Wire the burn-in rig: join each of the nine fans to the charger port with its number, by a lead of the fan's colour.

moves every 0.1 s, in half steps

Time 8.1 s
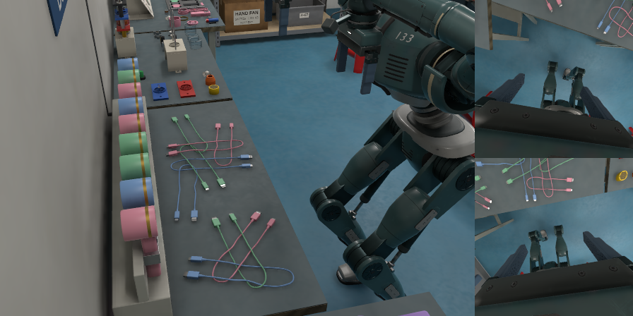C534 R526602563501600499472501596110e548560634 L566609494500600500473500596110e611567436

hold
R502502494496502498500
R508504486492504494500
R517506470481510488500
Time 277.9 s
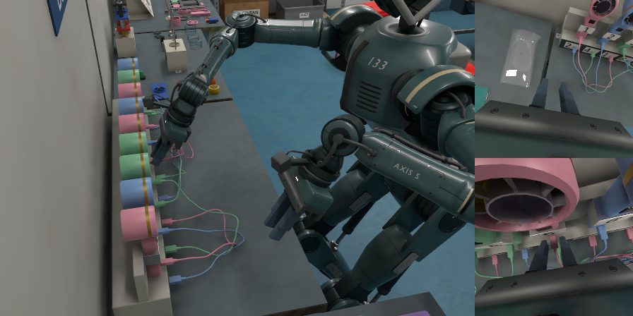C534 R446669502449586490477498597023e502606575 L516639403450586488478501598024e610610378

R517472506 L481506518
R528458521 L463512535
R535454545e511466552 L448516550
R535456570 L437518561
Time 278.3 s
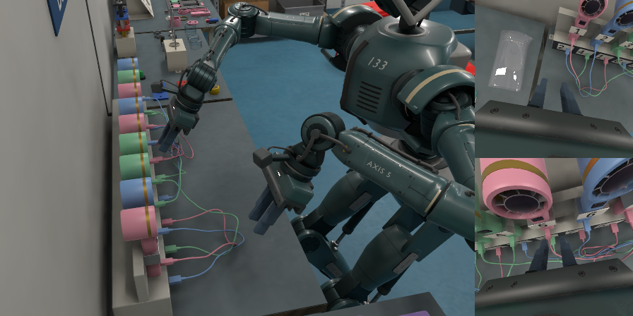C534 R451660508449585490477498597023e503602581 L508642411450586488478501598028e599612378

R537462589500500498500 L431520568
R539468599 L427522569
R538472601 L426522571
R538472601e553488598 L426522571
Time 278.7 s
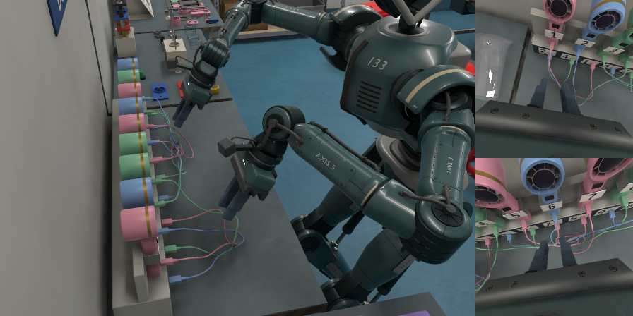C534 R460654528450586490477498597023e511598601 L493647426450586488478501598028e577618383

R538472601500500498500 L426522571
R536472601 L427520569
R536472601 L427520569e420506555
R538472601 L427522569
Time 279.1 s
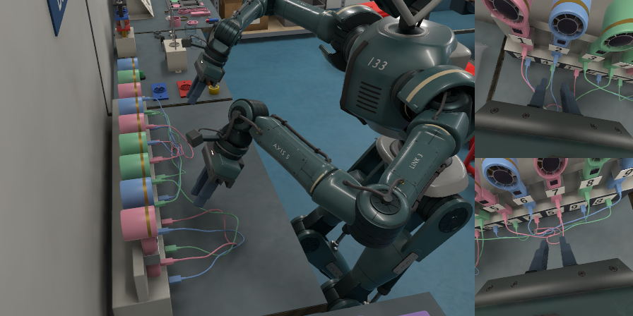C534 R468648548451586489477499597023e524598620 L477651440450586487478502598028e559621394

R538470601 L426524571
R537472599 L431530566
R534474594 L440538558
R529478579 L453540545
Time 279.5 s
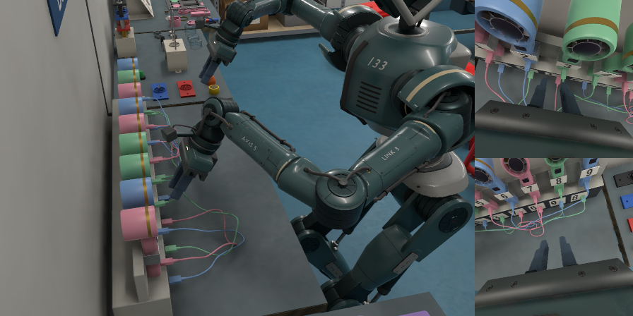C534 R475642568451586489477499597023e542602635 L463658453450586487478502598028e545623408

R522484558 L466536531
R514490536 L479526518
R507496516
hold
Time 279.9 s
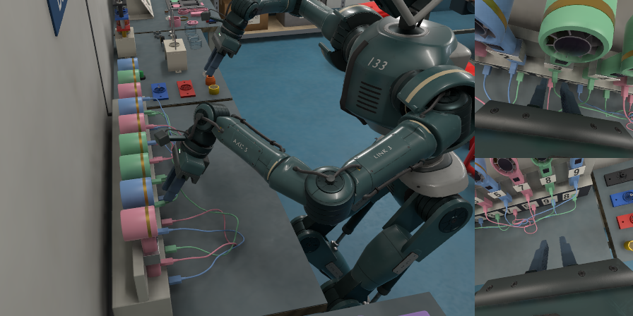C534 R478640575451587489477499597023e551605639 L460662457450586487478502598028e542626413

R498500500500500498500
hold
hold
L490514498
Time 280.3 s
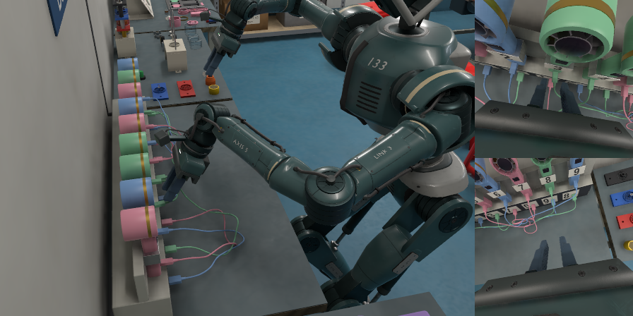C534 R478640575452587489477500597023e550605639 L460662457450586487478502598028e542626413

L479526495
L477532495
L481528496
L488518497500498500500
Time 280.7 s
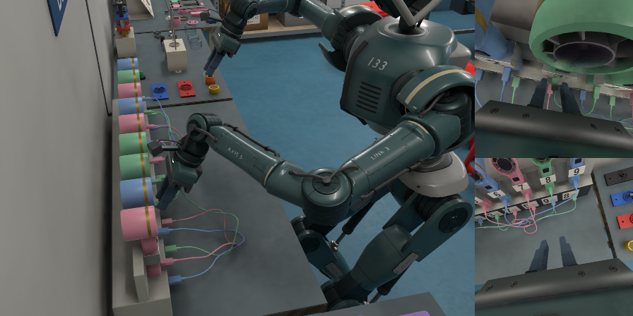C534 R478640575452587489477499597023e550605639 L455668455450586487478502598028e541628415

hold
hold
L500498500500500500473
hold
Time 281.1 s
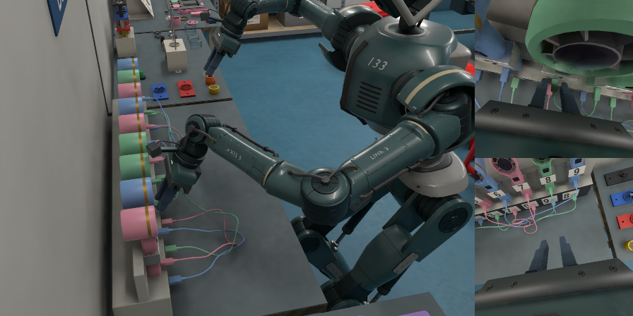C534 R478640574452587489477499597023e550605639 L455668455450586487477502597022e541628416

hold
hold
L500500500
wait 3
L494500499
L488500497
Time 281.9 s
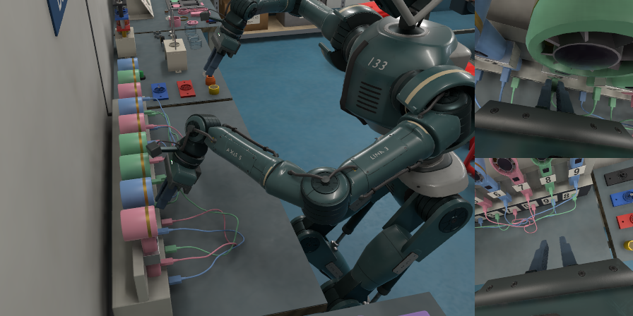C534 R478640574452587489477499597023e550605639 L455668456450586487477502597012e541628416

L482500496
L479500495e497492503
L479500493
L481500494501500506500
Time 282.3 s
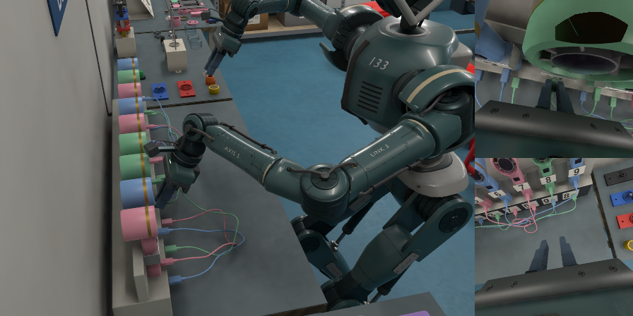C534 R478640575452587489477499597023e550605639 L455668455452587487478502597012e540627417

L491500496
L502500500
L504500501
hold
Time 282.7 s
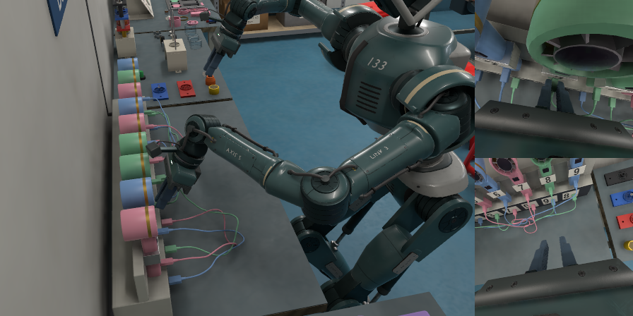C534 R478640575452587489477500597023e550605639 L455668455450586487478501597012e541628415

hold
L502500500500500500512
hold
hold
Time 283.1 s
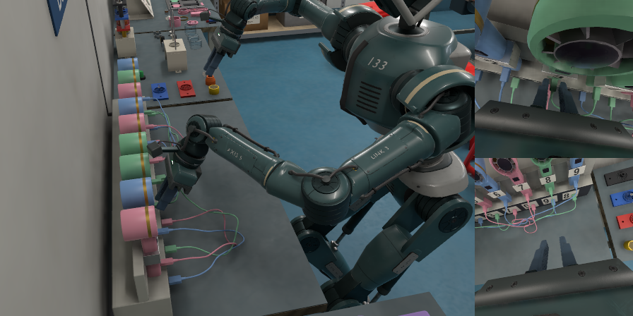C534 R478640575452587489477500597023e550605639 L455668456449585487478501597024e541628415

hold
L502498500
L514484501
L527470498
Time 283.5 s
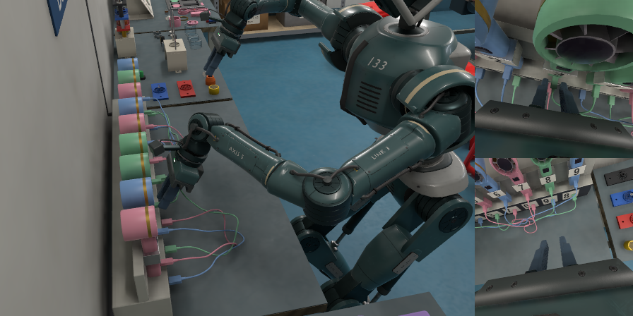C534 R478640575452587489477500597023e550605639 L457666456449585487478501597024e542627415

L546460480
L563460459
L574464439
L576466429e566482425
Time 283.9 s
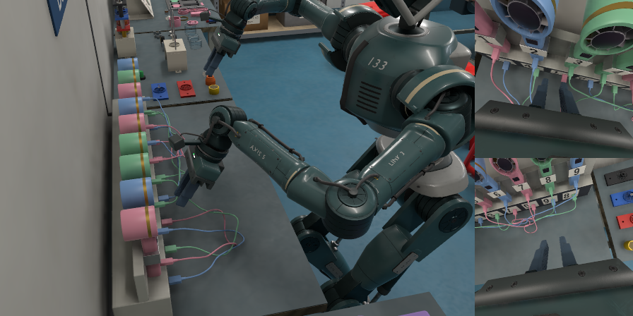C534 R478640574452587489477500597023e550605639 L470658447449585487477501597024e549625404

L577470425e572478428
L579468426
L578468428
L578468428
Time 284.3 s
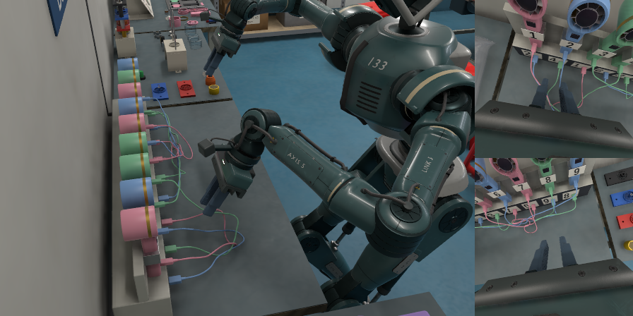C534 R478640575452587489477500597023e550605639 L486652432449585487477501597024e565621390

L577468425
L577470425500502498500
L576470427
L576470427498500498500
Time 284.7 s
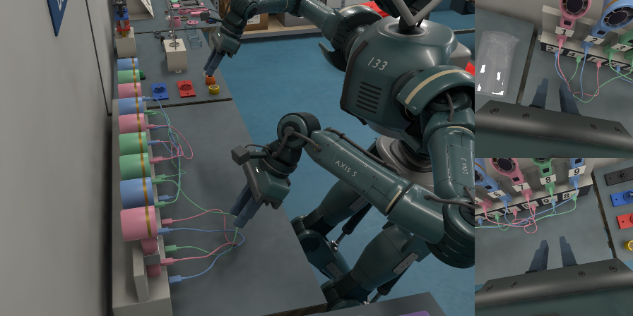C534 R478640574452587489477500597023e550605639 L502645416450586488478501598024e586617380

L573470433
L566472437
L552478450
L537486465
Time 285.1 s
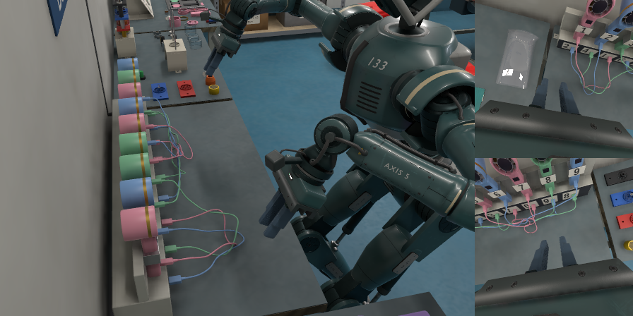C534 R478640574452587489477500597023e550605639 L515640404450586488478501598024e606611378

L519492482
hold
hold
hold
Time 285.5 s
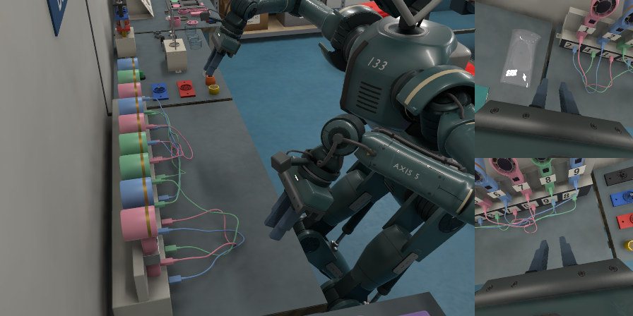C534 R478640575452587489477500597023e550605639 L516639403450586488478501598024e609610378

hold
hold
hold
hold
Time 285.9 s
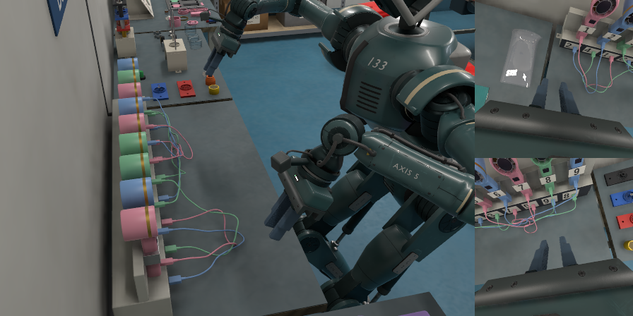C534 R478640574452587489477500597023e550605639 L516639403450586488478501598024e609610378

hold
hold
hold
hold
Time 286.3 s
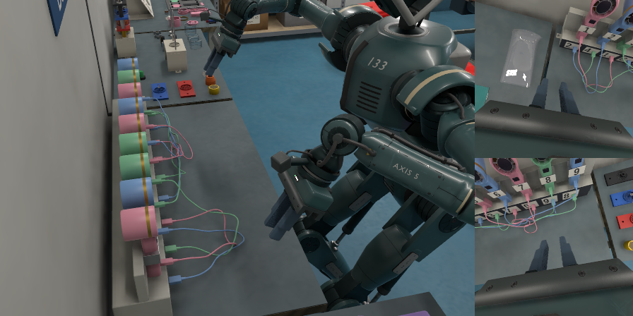C534 R478640574452587489477500597023e550605639 L516639403450586488478501598024e609610378

done
